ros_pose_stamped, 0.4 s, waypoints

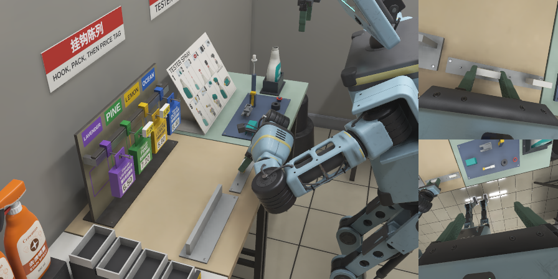R 357 -243 445, 0 0 -100, 0 -100 0, 110. L 465 110 50, 47 -1 -88, -1 -100 0, 49. Base. Camera 127 1355 997, 29 -78 -55, -94 -34 -2
right_pose: {position: {x: 0.3570, y: -0.2433, z: 0.4453}, orientation: {x: 1.000, y: 0.000, z: 0.000, w: 0.000}}
right_gripper: {position: 0.1100}
left_pose: {position: {x: 0.4654, y: 0.1098, z: 0.0501}, orientation: {x: 0.971, y: -0.005, z: 0.241, w: 0.002}}
left_gripper: {position: 0.0488}
base: {forward: 0.0000, left: 0.0000, turn_left: 0.000}

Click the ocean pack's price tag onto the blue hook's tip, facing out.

right_pose: {position: {x: 0.3569, y: -0.2434, z: 0.4453}, orientation: {x: 1.000, y: 0.000, z: 0.000, w: 0.000}}
left_pose: {position: {x: 0.4888, y: 0.1063, z: 0.1182}, orientation: {x: 0.969, y: -0.005, z: 0.245, w: 0.001}}
left_gripper: {position: 0.0390}
base: {forward: 0.0000, left: 0.0001, turn_left: 0.000}
